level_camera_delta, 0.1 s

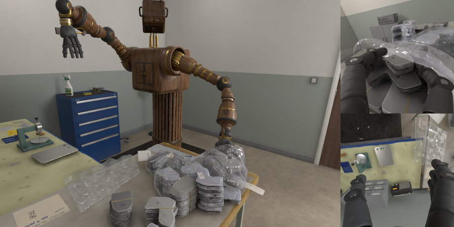R -533 -16 1102, 1 100 2, 76 1 -65, 126, tips 0 -75 145, 23 74 147, 0 74 147, -23 74 147. L 258 455 873, -32 11 -94, -91 23 34, 67, tips 0 47 145, 23 -28 147, 0 -37 147, -23 -77 144. Camera 547, 0 26 96, 100 -1 0

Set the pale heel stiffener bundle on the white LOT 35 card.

R500502500501500500500 L500500500500500500473t500477501i500499500m500506500r500518506
